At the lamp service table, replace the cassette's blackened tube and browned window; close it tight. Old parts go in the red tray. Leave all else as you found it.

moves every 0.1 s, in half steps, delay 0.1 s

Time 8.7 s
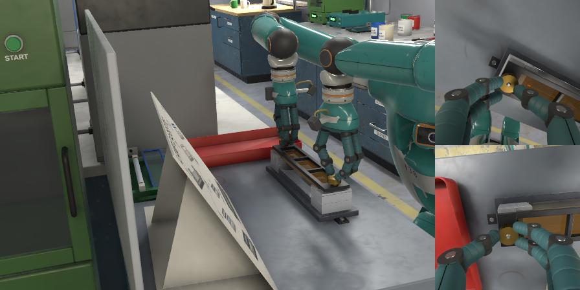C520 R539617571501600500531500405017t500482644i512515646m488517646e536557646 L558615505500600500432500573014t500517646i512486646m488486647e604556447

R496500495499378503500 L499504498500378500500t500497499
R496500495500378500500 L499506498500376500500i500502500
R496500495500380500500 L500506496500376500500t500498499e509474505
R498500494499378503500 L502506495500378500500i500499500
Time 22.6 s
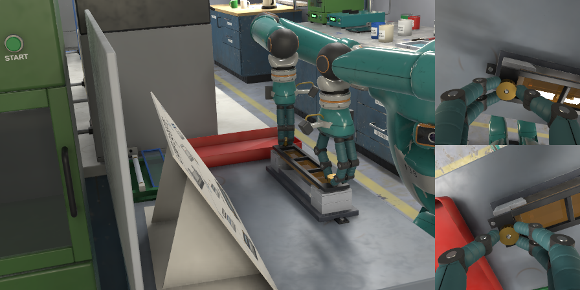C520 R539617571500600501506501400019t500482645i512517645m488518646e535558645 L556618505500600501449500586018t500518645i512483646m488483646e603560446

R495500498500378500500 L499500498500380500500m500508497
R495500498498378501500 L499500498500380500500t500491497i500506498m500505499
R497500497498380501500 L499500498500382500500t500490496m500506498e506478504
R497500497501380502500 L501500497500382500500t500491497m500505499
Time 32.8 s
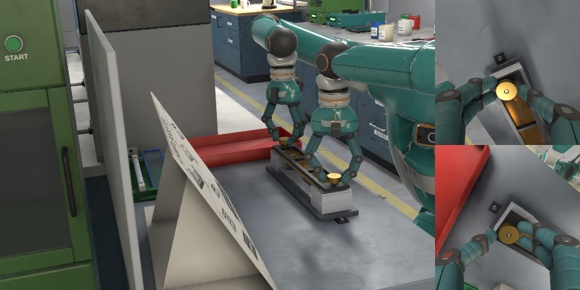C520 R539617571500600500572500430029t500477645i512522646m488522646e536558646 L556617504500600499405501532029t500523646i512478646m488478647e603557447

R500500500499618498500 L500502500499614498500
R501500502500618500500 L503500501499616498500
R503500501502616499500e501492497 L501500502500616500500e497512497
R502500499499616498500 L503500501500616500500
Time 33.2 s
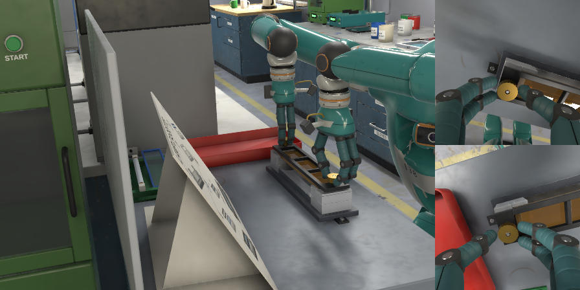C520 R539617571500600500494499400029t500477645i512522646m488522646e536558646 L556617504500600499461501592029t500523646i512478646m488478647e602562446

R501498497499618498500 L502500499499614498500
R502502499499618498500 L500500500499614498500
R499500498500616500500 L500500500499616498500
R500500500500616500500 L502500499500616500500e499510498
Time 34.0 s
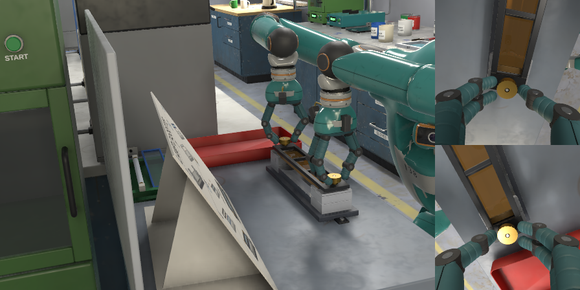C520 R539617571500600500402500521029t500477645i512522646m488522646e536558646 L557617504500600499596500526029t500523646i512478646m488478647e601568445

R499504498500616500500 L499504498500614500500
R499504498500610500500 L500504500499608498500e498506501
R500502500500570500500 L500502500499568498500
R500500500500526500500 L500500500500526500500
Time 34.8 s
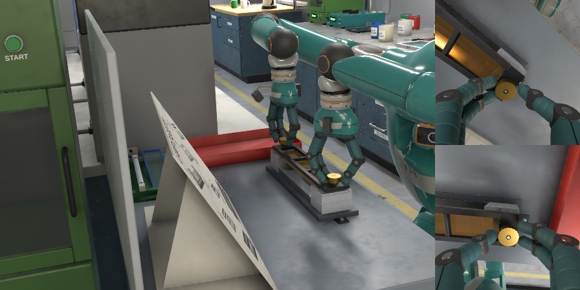C520 R539617570499600500461500592029t500477645i512522646m488522646e535558645 L557618504500600500578500438029t500523646i512478646m488478647e601571445

R500500500501498497500 Li500504500m500505500
Rt500504500i500496500m500496500 L501500502500498500500t500499499i500500501m500501500
R500502500500490500500t500503499i500499500m500499500 L501500502500488500500t500495498i500503499m500503499
R500500500500448500500t500507497i500496498m500495498 L501500502500450500500t500491496i500507498m500506498
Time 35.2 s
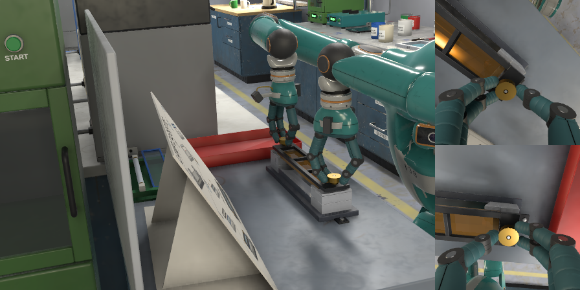C520 R539617570501600500459500591021t500481646i512518646m488519646e535558645 L557618504500600500580500439022t500519646i512480647m488481647e601571445

R501500502500404500500t500511495i500493497m500492497e502496499 L500500500500408500500
R501500502500384500500 L498500501501386502500t500490496m500507497
R501500502498380501500t500513495i500493498m500492497 L499500503501380502500i500507497m500507497
R499500503498378501500t500514495i500492498m500490497 L498500501501380502500t500488495i500508497m500508497
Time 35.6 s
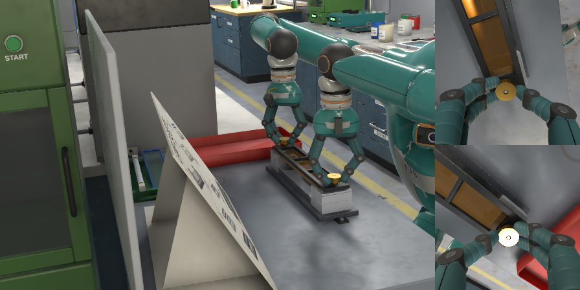C520 R539617570501600500411501545019t500482645i512517645m488518646e535558645 L557618504500600500600500502019t500518645i512482646m488483646e601569445

R499500503499378503500t500515494i500491497 L498498501500380500500t500487495i500509497m500509497e503482501
R499500503501380502500m500489497 L498498501500380500500t500486494i500509497
R496498502500380500500 L497498499501382502500m500510496
R496500502500378500500 L497498499501382502500i500510497m500510497
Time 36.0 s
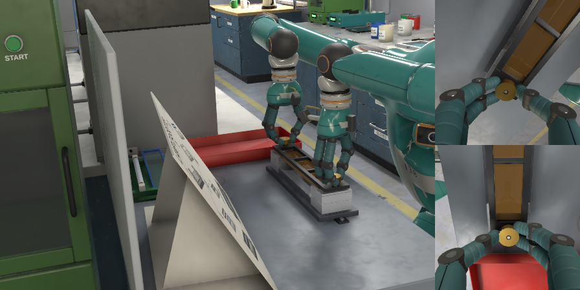C520 R539617571500600500409501459018t500482645i512516645m488517646e535558645 L557618505500600500563500578018t500517645i512482646m488483646e601566446

R496500502498378501500 L497498499500380500500e503480503
R496500502499380503500 L497498499500380500500
R496500500501380502500e501494502 L497500497500380500500
R496500500501378502500 L498498496501380502500
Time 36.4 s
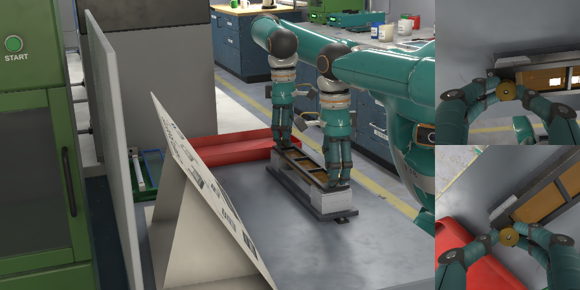C520 R539617571500600500474500403018t500482645i512516645m488517646e535558646 L557618505500600500481500598018t500518645i512482646m488483646e602563446

R495498498500378500500 L498498496500380500500
R495498498498380501500 L499500498500382500500
R495500498498380501500 L499500498500382500500e506474504
R497500497498378501500 L501500497500382500500
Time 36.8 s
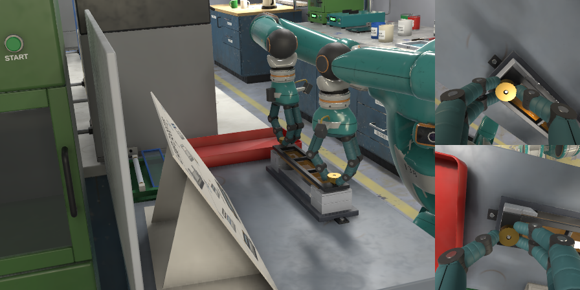C520 R539617571501600500559500419018t500482645i512516645m488518646e535558646 L556618505500600500412500548018t500518645i512483646m488483646e603560446

R497498497500378500500 L501500497500380500500
R498500496501380502500 L501500497500380500500
R498500496499380503500 L501500497500382500500
R500498496498378501500 L501500497500382500500
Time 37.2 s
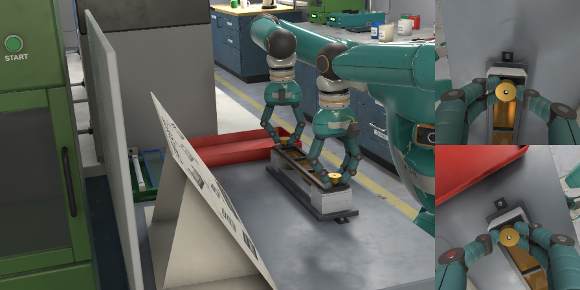C520 R538617571500600501600500494018t500482645i512517645m488518646e535558645 L556618504500600500407500463018t500518645i512483646m488483646e604555447

R500500496498378501500e499494498 L502500499500380500500e508476508
R500500496500378500500 L502500499500380500500
R501498497498380501500 L502500499501382502500
R501500497498380501500 L503500501501382502500
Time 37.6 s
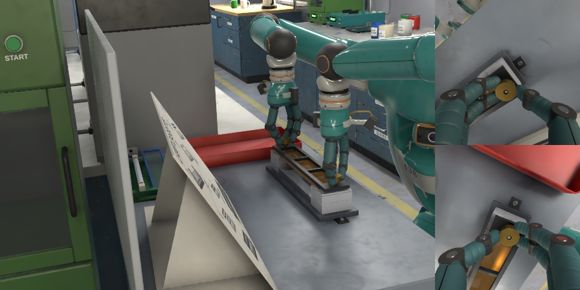C520 R538617570501600501567499574018t500483645i512517646m488518646e535558645 L556618504500600500469500405018t500517645i512482646m488483646e605550448

R502500499499386503500 L503498501500390500500
R502500499501426502500t500512496i500492498m500490496 L503500501500430500500
Rm500489496 L501500502500474500500
L500500500
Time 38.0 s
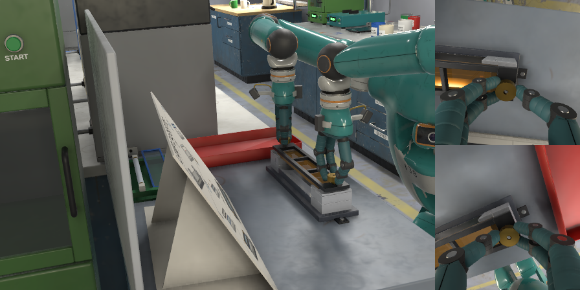C520 R539617570500600501508499600018t500482645i512517646m488518646e535558645 L557618504500600500531500405018t500517645i512482646m488483646e606547449

L500500500500500500500
R500500500
hold
Rt500510496i500494498m500492497 Lt500489496i500507497m500507497
Rt500503499i500498499m500497499 Lt500496499i500502499m500503499
R501500502500504500500t500499500i500501500m500501500 L500498500500506500500t500501500i500499500m500499500
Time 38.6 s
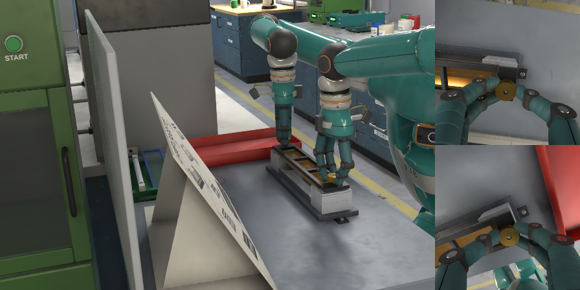C520 R539617570500600501509499600018t500482645i512517646m488518646e534558645 L557618504500600500532500405018t500518645i512482646m488483646e606547449

R501500502500522500500t500498500i500502500m500502500 L500498500500524500500t500502500i500498500m500498500e502498499
R500498500499546498500t500497500i500503500m500503500 L500498500500544500500t500503500i500497500m500497500
R498498501499576498500i500503500 L500496500500576500500
R498498501500602500500 L497498499499600498500
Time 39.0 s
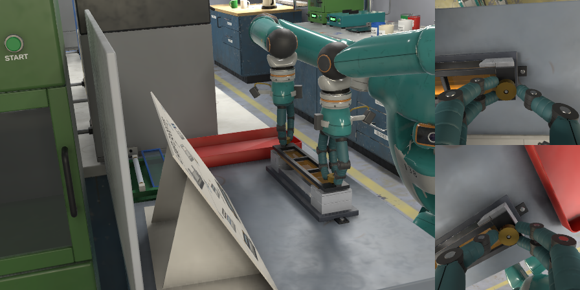C520 R539617570501600500532500595024t500479645i512519646m488521646e535558645 L557617504500600500508500400024t500521645i512479646m488480646e606547449

R498498501500614500500 L497498499499612498500
R498500501502618499500t500499500i500501500 L498500501500616500500
R501500502502618499500t500498500i500501500 L499500503500616500500t500501500m500499500e496518495
R501500502500618500500i500502500m500501500e504494500 L498500501500616500500
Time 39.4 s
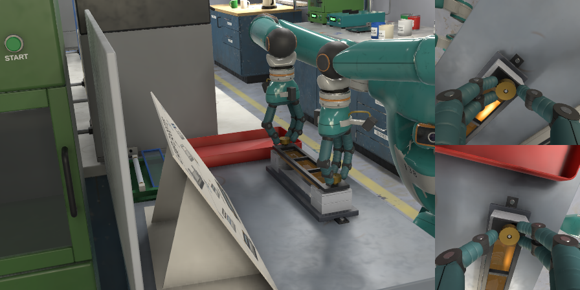C520 R538617571501600500592499540026t500478645i512521646m488522646e535559645 L556617504500600500433500426026t500521645i512478646m488479646e605552448

R501500502500616500500 L500500500499616498500t500501500i500499500m500499500
R500500500500616500500 L500500500499614498500t500501500m500499500
R501502502501618497500 L501502502500614500500
R501500502499618498500 L501500502500616500500t500501500
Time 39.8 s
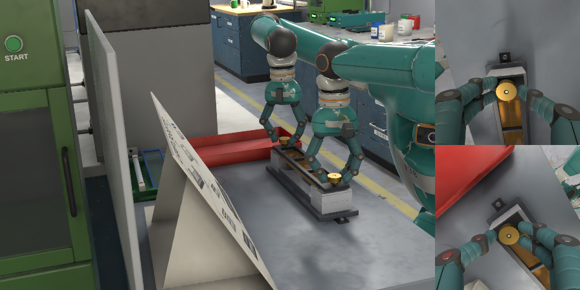C520 R538617571500600500590500457029t500476645i512523646m488522646e535558645 L556617504500600500400500502028t500523645i512478646m488478646e603556447

R500498500500618500500 L500500500500616500500e497516497
R500500500502618499500 L500500500500616500500
R500500500502616499500 L501500502500614500500
R501500502500616500500 L501500502500614500500
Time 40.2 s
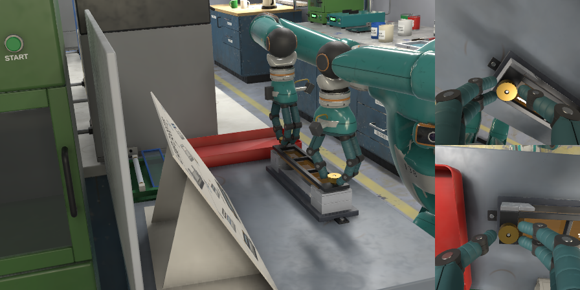C520 R539617571501600500526500403029t500476645i512523646m488523646e535558645 L556617504500600500435500576029t500523645i512478646m488478646e603560446

R503500501500618500500 L500500500500616500500e497512499
R502500499500618500500 L502500499499616498500
R501500497500618500500 L502500499500616500500
R500500500500618500500 L502500499500616500500
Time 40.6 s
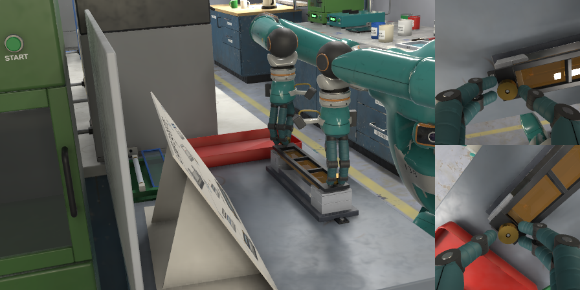C520 R539617571500600500443500418029t500476645i512523646m488523646e535558645 L557617505500600500514500599029t500523645i512478646m488478646e602563446

R502500499499616498500 L502500499500616500500
R502500499499616498500 L502500499498616501500e499510498
R499502498500618500500e501494497 L500502500500614500500
R499502498502618499500 L499502498499614498500
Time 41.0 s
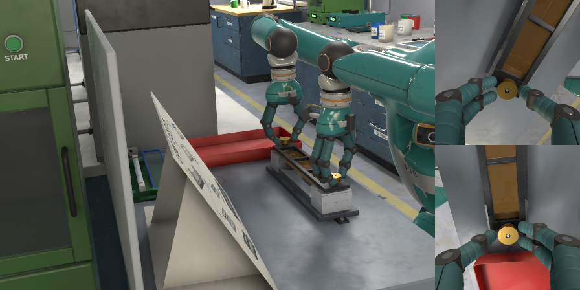C520 R539617571501600500401501489029t500476645i512523646m488523646e535558645 L557617504500600500584500554029t500523645i512478646m488478646e601567445

R499502498500618500500 L499502498499616498500
R500502500500610500500 L499502498500608500500
R500502500500570500500 L500502500500568500500
L501502502500526500500
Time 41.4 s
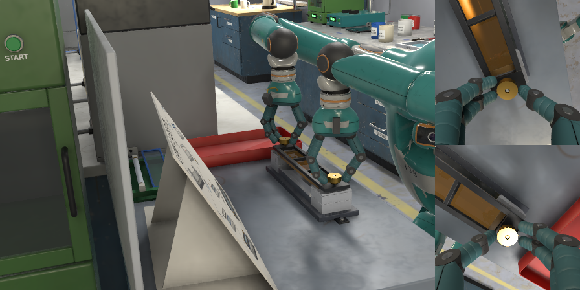C520 R539617571500600500423500564029t500476645i512523646m488523646e535558645 L557618504500600500598500479029t500523645i512478646m488478646e601570445

hold
L500500500
Rt500504500i500497500m500496500 Lt500497500i500504500m500503500
R502498499t500505500i500496500 L502500499t500496500m500504500
R501498497500498500500m500496500 L503500501498498501500t500496500i500504500m500504500
